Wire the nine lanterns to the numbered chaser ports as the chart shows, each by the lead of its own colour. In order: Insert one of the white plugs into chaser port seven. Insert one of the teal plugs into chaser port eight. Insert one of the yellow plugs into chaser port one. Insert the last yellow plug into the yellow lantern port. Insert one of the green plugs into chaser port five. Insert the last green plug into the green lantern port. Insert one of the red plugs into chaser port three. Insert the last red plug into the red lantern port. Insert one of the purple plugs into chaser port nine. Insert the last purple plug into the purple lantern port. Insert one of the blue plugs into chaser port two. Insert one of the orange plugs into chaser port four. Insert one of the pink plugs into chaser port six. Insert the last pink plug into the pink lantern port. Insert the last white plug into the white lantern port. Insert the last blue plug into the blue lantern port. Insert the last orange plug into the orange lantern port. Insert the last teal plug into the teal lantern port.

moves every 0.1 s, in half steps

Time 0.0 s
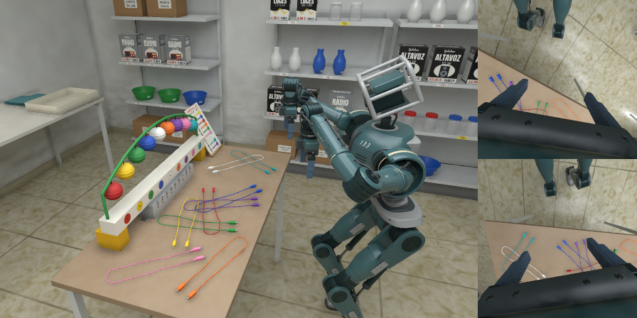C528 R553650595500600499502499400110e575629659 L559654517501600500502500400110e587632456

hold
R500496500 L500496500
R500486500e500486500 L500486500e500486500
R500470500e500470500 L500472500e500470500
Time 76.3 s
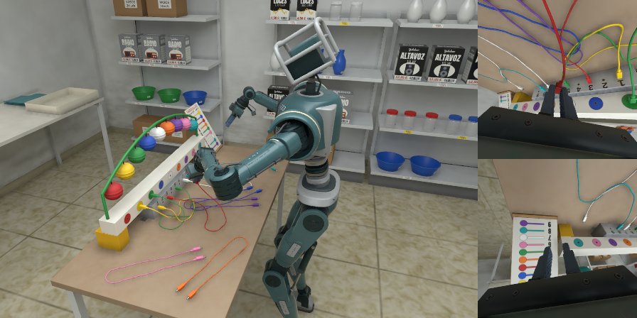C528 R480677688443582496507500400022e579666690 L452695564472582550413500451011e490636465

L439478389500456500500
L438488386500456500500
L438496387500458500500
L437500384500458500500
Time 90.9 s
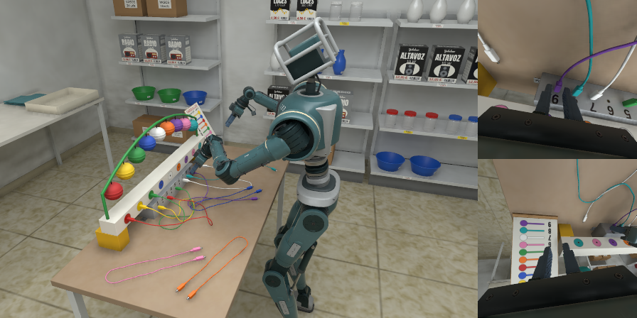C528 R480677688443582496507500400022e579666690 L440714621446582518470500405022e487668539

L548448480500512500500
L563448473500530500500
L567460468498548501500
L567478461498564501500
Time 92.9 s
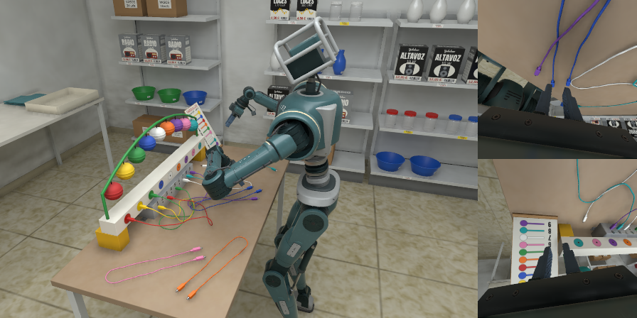C528 R480677688443582496507500400022e579665690 L503709581553582521464499593022e480656495

L554508458498548501500
L540506466500528500500
L525504479500512500500
L511502490
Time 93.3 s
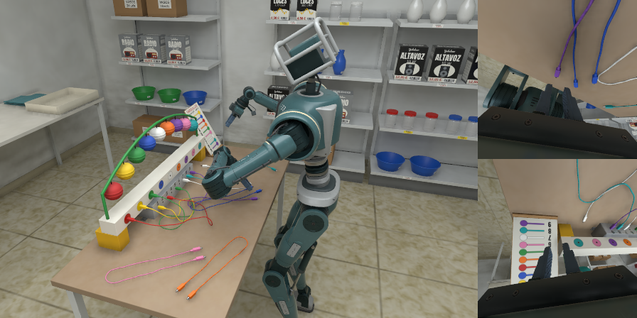C528 R480677688443582496507500400022e579666690 L512710574557582508486499599022e479656495

hold
hold
L507512502
L516526503
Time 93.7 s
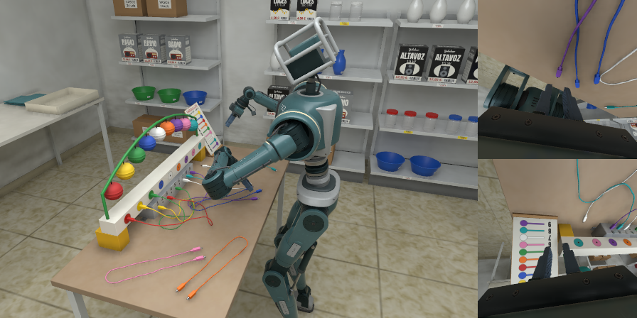C528 R480677688443582496507500400022e579666690 L513711573557582508487500599022e480656495

L520542504
L520550504500498500500
L516548503
L507538502
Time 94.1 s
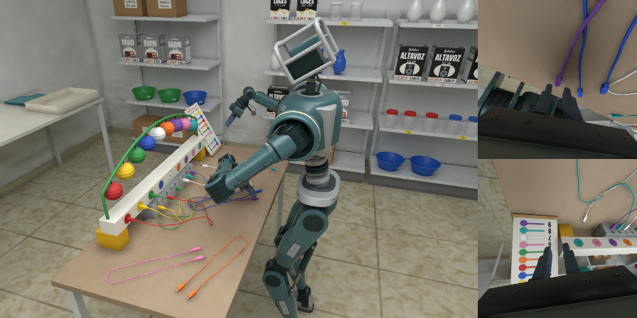C528 R480677688443582496507500400022e579666690 L517721574557582508486500599022e482661496

L501526502
L500516500500500500478
hold
hold
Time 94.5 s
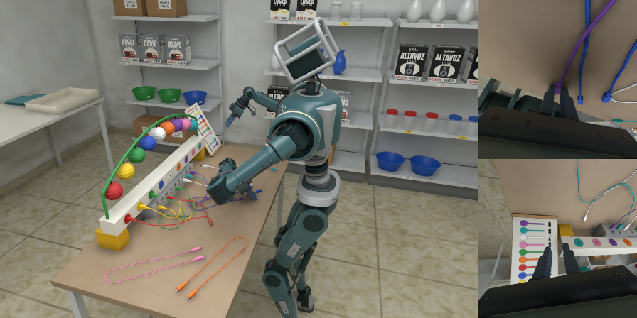C528 R480677688443582496507500400022e579666690 L517725574557582508486500599012e483663497

hold
L498498501
L496486501
L493470504500496500500
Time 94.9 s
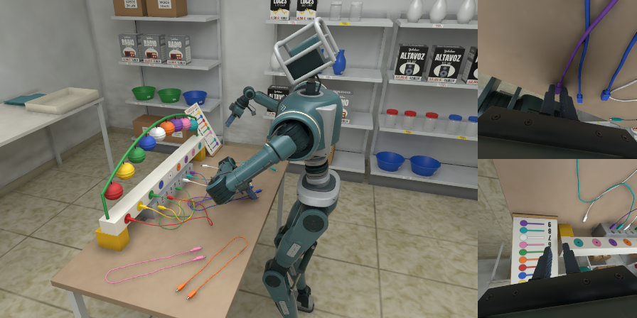C528 R480677688443582496507500400022e579666690 L517723575557582508486500599011e483663497

L483450512500482500500
L471436522500466500500
L457438535500448500500e492472475
L448450542500436500500e496476474
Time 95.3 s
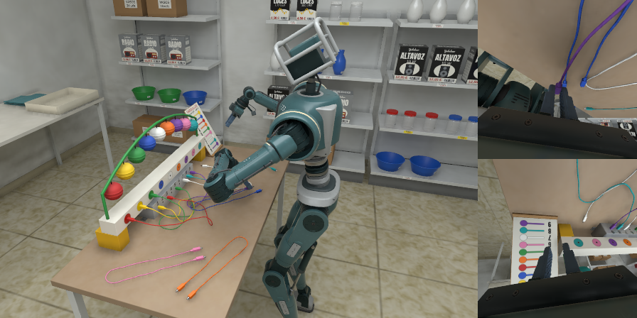C528 R480677688443582496507500400022e579666690 L511712579553582521464500593011e481658493

L440462549502426499500
L438472549502422499500
L439478547500422500500
L439478545500420500500
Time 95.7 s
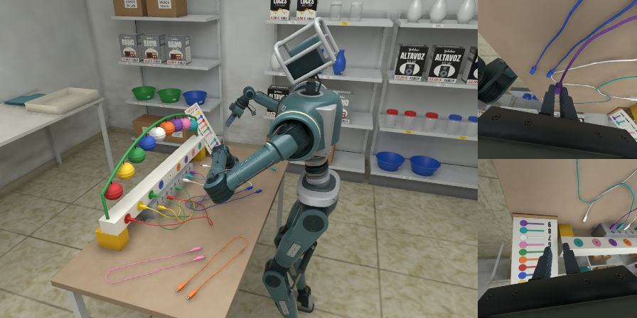C528 R480677688443582496507500400022e579666690 L497705590531582548416500555011e482656489

L441480544500420500500
L440480542502418499500
L440480542502418499500
L441480540500420500500
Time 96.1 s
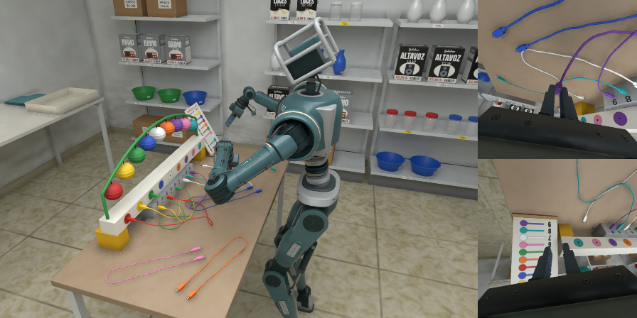C528 R480677688443582496507500400022e579666690 L484701599500582557400500499011e482659492

L441480540500418500500
L439480539501418502500
L437480539501418502500
L437480539500420500500
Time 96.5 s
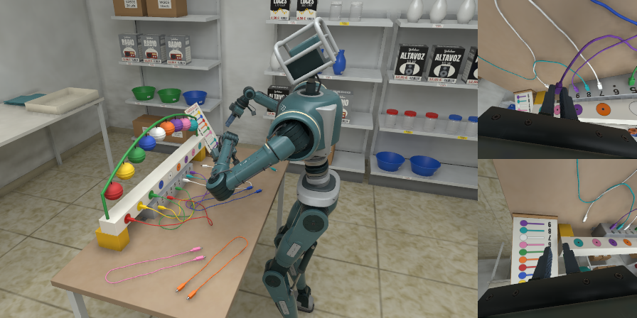C528 R480677688443582496507500400022e579666690 L471696608468582548417500444011e482665506

L436478542500422500500
L434480542500424500500
L430484544500430500500
L426494543500440500500e504480597
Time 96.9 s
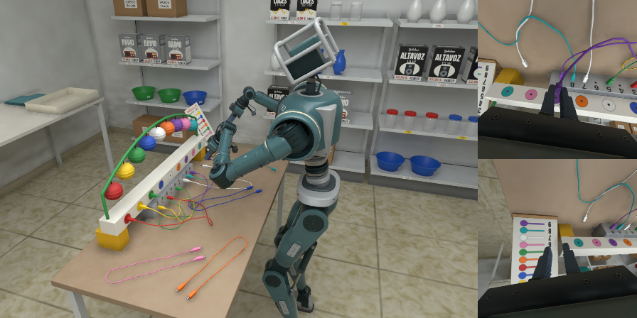C528 R480677688443582496507500400022e579666690 L457693617448582525457500410011e482666528

L426508539500460500500e502476571
L432520530500480500500
L444526520500494500500
L456526514
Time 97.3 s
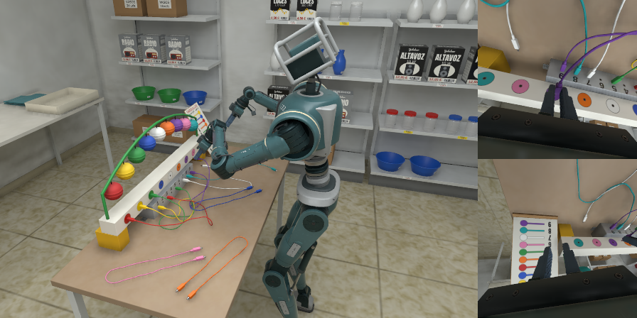C528 R480677688443582496507500400022e579666690 L443697623445582517470500405011e483662540

L471518509
L483510506
L492504502
hold
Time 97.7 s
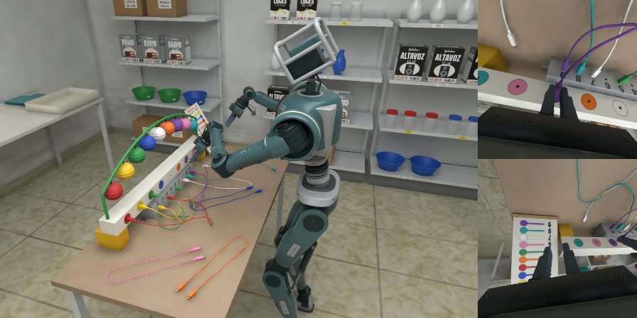C528 R480677688443582496507500400022e579666690 L440699624445582517470500405011e483662541

hold
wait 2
L490506503
L483510506
L481506506
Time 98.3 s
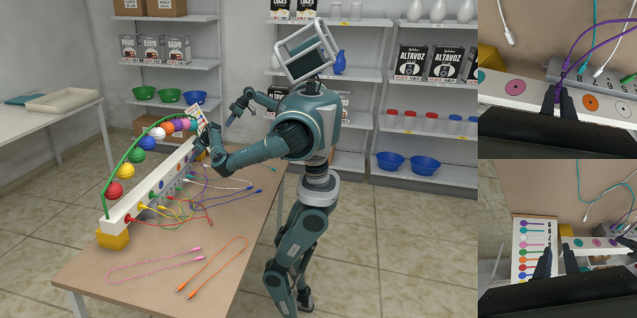C528 R480677688443582496507500400022e579666690 L438700624445582517470500405011e484661542

L483502506
L483500506
L483500506
L481500506
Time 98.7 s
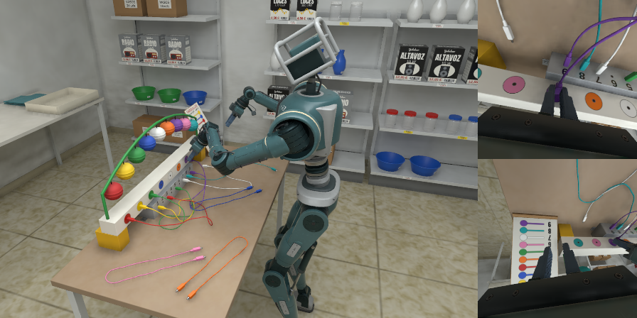C528 R480677688443582496507500400022e579666690 L435700625446582517470500405011e484660544

L477500507
L479500507
hold
L494500502
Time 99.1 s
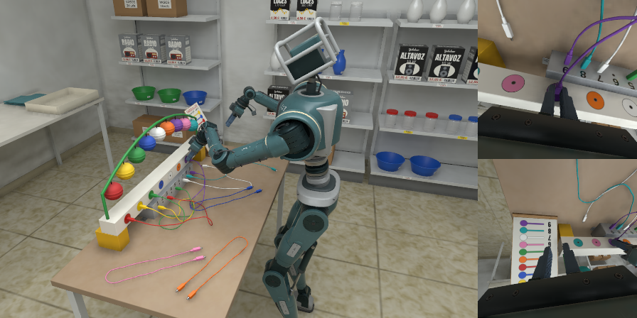C528 R480677688443582496507500400022e579666690 L434700626446583517470499405011e484659545

L502500499
L504500499
hold
hold
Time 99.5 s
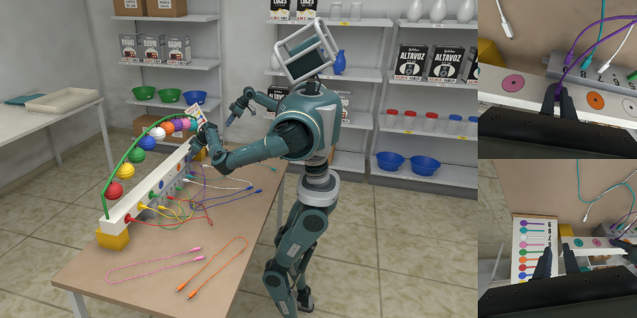C528 R480677688443582496507500400022e579666690 L434700626445582517470500405011e483660544

L504500499500500500514
L504500499500500500511
hold
hold
L500498500
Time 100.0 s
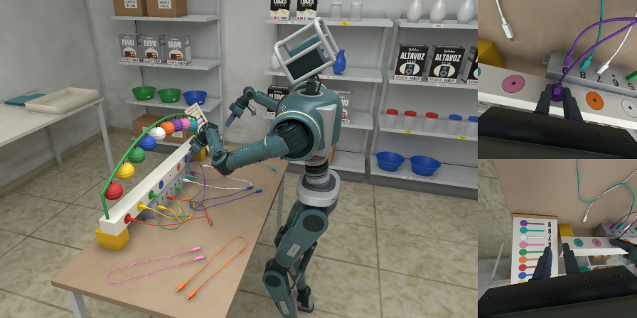C528 R480677688443582496507500400022e579666690 L434700625445582517470500405022e484660544

L510488497
L521472493500502500500
L542456486500506500500e488496475
L558448479500514500500
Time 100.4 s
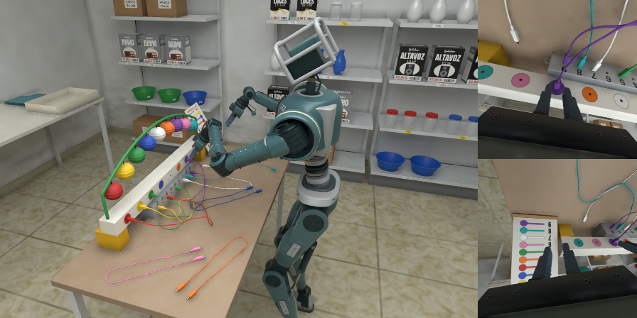C528 R480677688443582496507500400022e579666690 L441693624446582520466500406022e482660541

L574458474500530500500
L585478470500548500500
L588500467498564501500
L588516467497572499500e496512409
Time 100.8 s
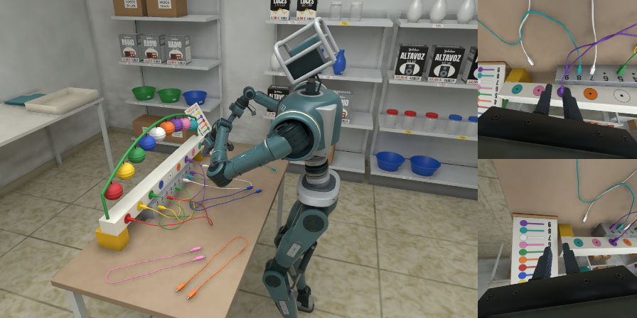C528 R480677688443582496507500400022e579666690 L458690617456582538435500424022e480663527

L584526469497576499500e498506410
L583528471500576500500e500500416
L581528472500576500500
L581528470499578498500
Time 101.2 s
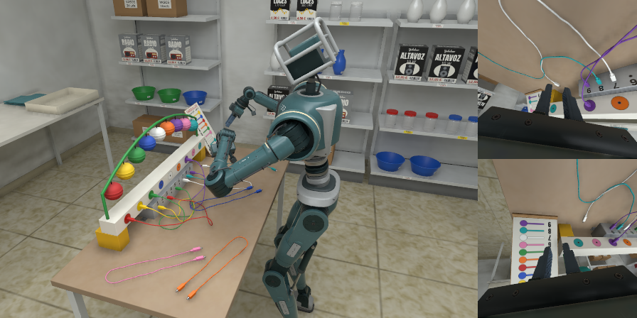C528 R480677688443582496507500400022e579666690 L476695611482582555405499469022e480663509

L579528470499580498500
L580528468499580498500
L580526468500578500500
L581526465500578500500
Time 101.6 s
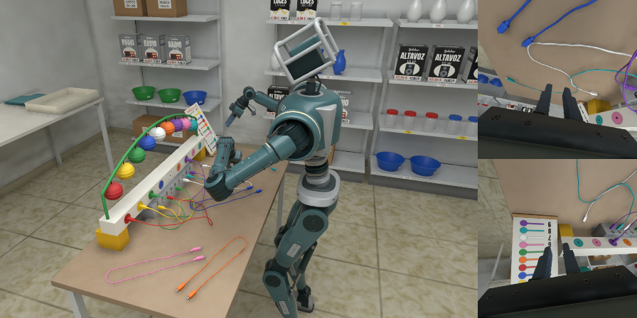C528 R480677688443582496507500400022e579666690 L493700604514582556403499526022e481661499

L583528465500576500500
L584528462499574498500
L586530462497572499500
L586530462498566501500
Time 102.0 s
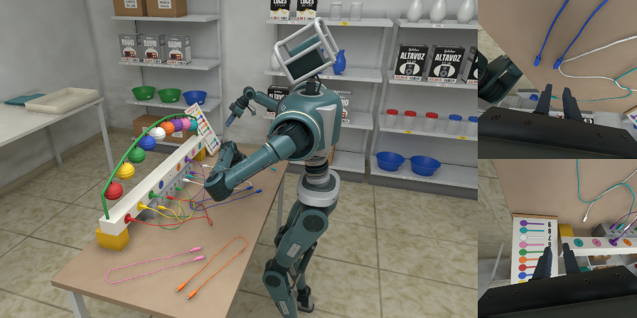C528 R480677688443582496507500400022e579666690 L510706596541582540430500571022e481660499

L575526465500552500500
L564522471500536500500
L542514480500520500500
L524508490
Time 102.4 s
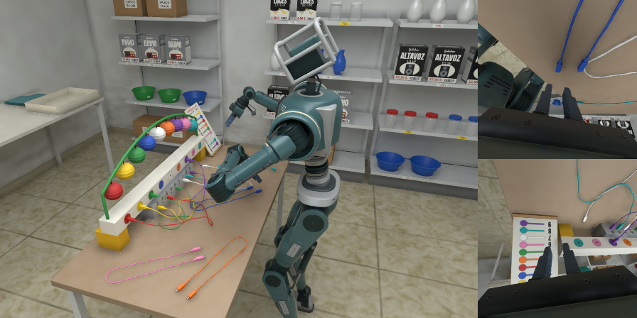C528 R480677688443582496507500400022e579666690 L522710591549582530448499585022e482663500

L509504495
hold
hold
hold
L499520503500498500500
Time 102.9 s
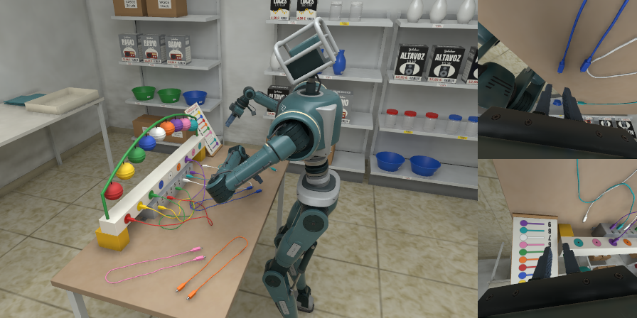C528 R480677688443582496507500400022e579666690 L523710590549582530448500585022e482663500

L499542503
L501556502500496500500
L499558503500496500500
L499544503
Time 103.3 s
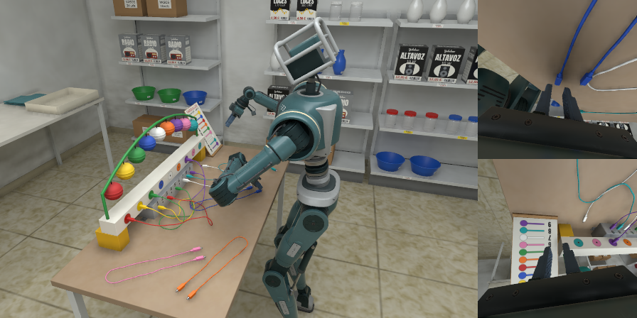C528 R480677688443582496507500400022e579666690 L523719591548582531446500584022e485667500

L500526500500500500478
L499512498
hold
hold
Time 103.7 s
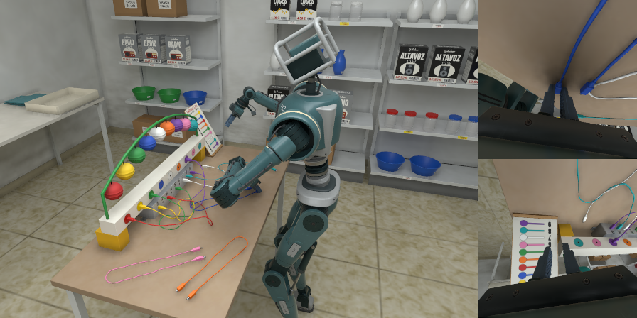C528 R480677688443582496507500400022e579666690 L523724591548582531446500584011e486669500

L498498501
L496486499500498500500
L491470497500496500500e487480494
L478450490500488500500
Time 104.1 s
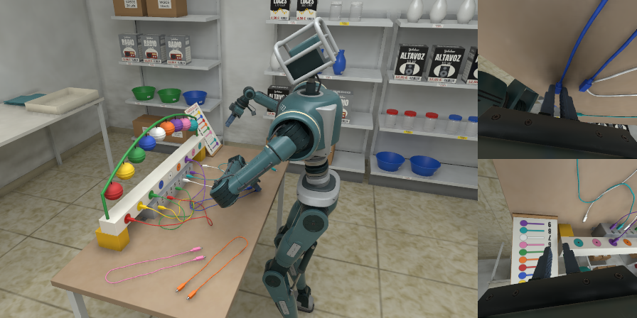C528 R480677688443582496507500400022e579666690 L522721590548582532445500583011e485667499

L465434484500478500500
L443434474500464500500
L424444466500452500500
L409456460500440500500
